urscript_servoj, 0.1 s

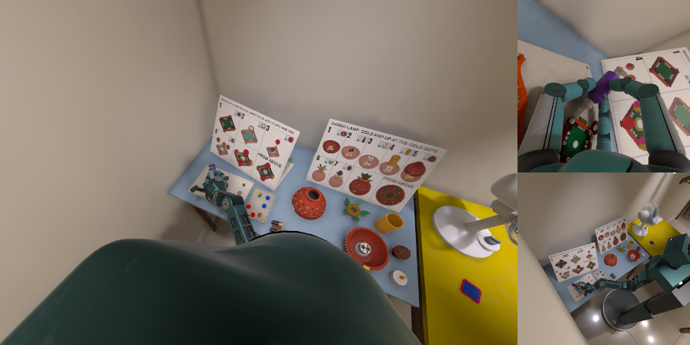R joints -52 1 92 42 -45 25, 379 441 802, 69 70 -20, 69 -54 49, 27, tips 0 -23 152, 16 10 151, -21 12 153. Torso joints 605. Base. Camera 91 34 1487, 48 27 -84, 48 -87 0
servoj([-0.9083, 0.0259, 1.6144, 0.7403, -0.7786, 0.4290])
rq_move(208)
set_thumb([0.000, -0.023, 0.152])
set_index([0.016, 0.010, 0.151])
set_middle([-0.021, 0.012, 0.153])
set_torso([0.605])
set_base([0.000, 0.000, 0.0000])

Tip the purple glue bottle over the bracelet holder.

servoj([-0.9082, 0.0254, 1.6203, 0.7361, -0.7839, 0.4348])
rq_move(234)
set_thumb([0.000, -0.019, 0.151])
set_index([0.016, 0.009, 0.151])
set_middle([-0.014, 0.011, 0.151])
set_base([0.000, 0.000, -0.0001])
